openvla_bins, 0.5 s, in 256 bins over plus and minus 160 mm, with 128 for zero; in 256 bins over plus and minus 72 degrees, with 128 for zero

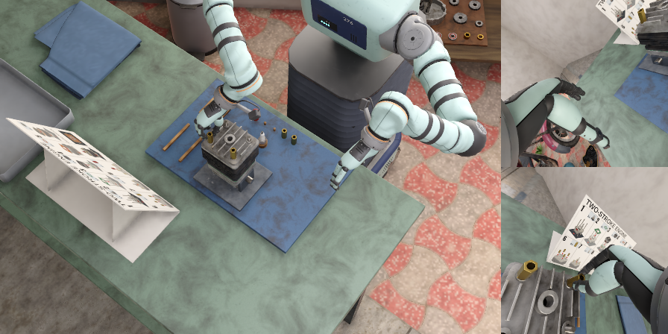R -103 -82 1735, -1 49 87, -93 32 -19, 2, tips 12 29 105, 13 50 105, 6 37 58. L 232 14 1626, 2 48 88, 75 -59 31, 81, tips 13 7 104, 17 -86 105, 3 -86 105. Base. Camera 1719, -2 -48 -87

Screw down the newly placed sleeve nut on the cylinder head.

128 128 128 128 128 128 18 121 118 130 131 138 130 128 128 128 128 128 128 128 128 128 254 128 128 128 128 128 128 128 128 128 128 128 128
